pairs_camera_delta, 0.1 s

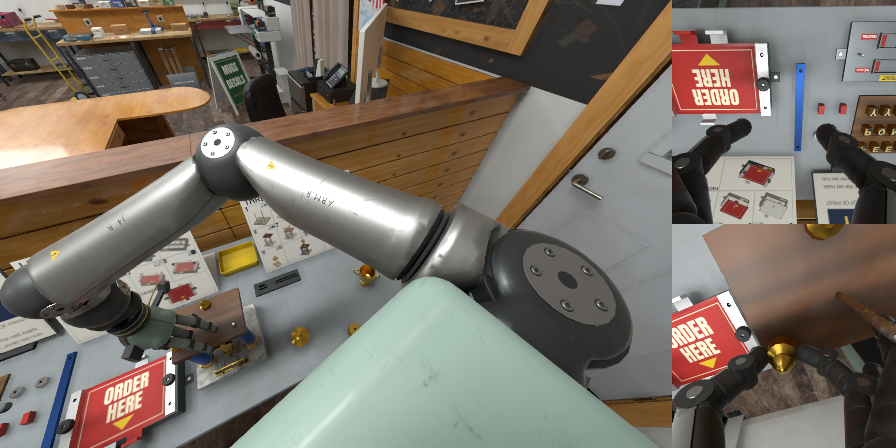R -374 279 523, 0 68 74, 99 -11 10, 21, tips 0 -22 144, 23 78 145, 0 17 146, -23 78 145. L -676 374 366, 0 66 75, -94 25 -23, 55, tips 0 37 144, 23 -102 129, 0 -36 147, -23 -103 129. Base. Camera 786, 0 -66 -75

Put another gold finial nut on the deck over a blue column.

R: position x=+0 y=+4 z=+3 grip=-15 thumb thumb_x=+0 thumb_y=+9 thumb_z=-3 index index_x=+0 index_y=+1 index_z=+0 middle middle_x=+0 middle_y=-15 middle_z=-6 ring ring_x=+0 ring_y=+0 ring_z=+0 | L: position x=+0 y=+0 z=+0 grip=+1 thumb thumb_x=+0 thumb_y=+0 thumb_z=+0 index index_x=+0 index_y=+1 index_z=+0 middle middle_x=+0 middle_y=+0 middle_z=+0 ring ring_x=+0 ring_y=+1 ring_z=+0 | base forward=+0 left=+0 turn_left=+0.0
